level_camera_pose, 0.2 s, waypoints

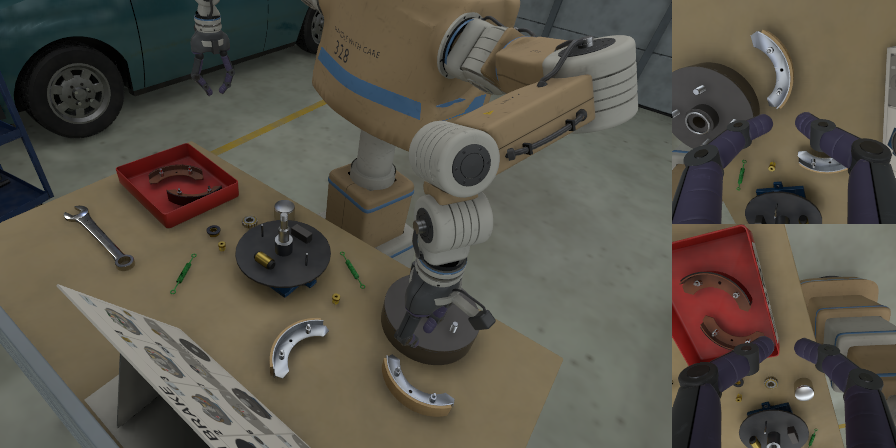R -272 489 1070, 1 100 0, 85 -1 52, 16, tips 0 -16 146, 0 16 146. L 173 532 381, 8 99 7, -75 10 -66, 18, tips 0 18 146, 0 -17 146. Base. Camera 744, 5 65 76, 100 -8 0
R432622518501600500585499552016t500500500i500500500 L543633345508599507425510434018t500500500i500500500 B500500500

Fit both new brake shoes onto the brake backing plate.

R433622517500600500585500552016t500500499 L544635345508599507426510434018
